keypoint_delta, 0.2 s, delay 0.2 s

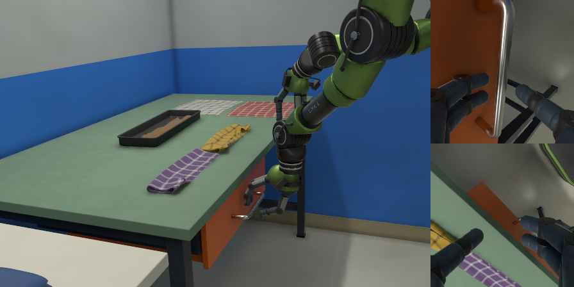R 195 295 1212, -24 97 6, 48 18 -86, 42, tips 0 -30 145, 12 29 146, -12 29 147. L 89 497 1057, -62 74 25, 69 67 -28, 30, tips 0 24 146, 12 -23 146, -12 -23 146. Base. Camera 1204, -1 28 96, 100 5 0

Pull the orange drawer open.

R489491518502502501522503504t500500500i500501500m500500500 L492508502503504499497498501t500500500i500500500m500499500 B500500500
